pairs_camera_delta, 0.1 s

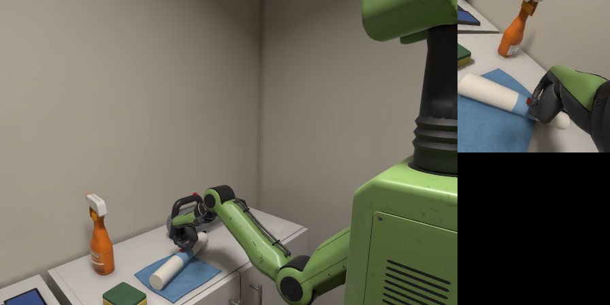R -140 288 910, -10 95 28, -83 -24 50, 0, tips 18 40 107, 19 52 109, 7 44 74, -10 40 66. Camera 533, 0 -98 -22

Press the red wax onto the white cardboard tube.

position x=-1 y=+5 z=-2 rotation rx=+0.0 ry=-0.6 rz=+0.4 thumb thumb_x=+0 thumb_y=+2 thumb_z=-2 index index_x=+1 index_y=-4 index_z=-2 middle middle_x=+0 middle_y=+0 middle_z=-3 ring ring_x=+0 ring_y=+0 ring_z=-2
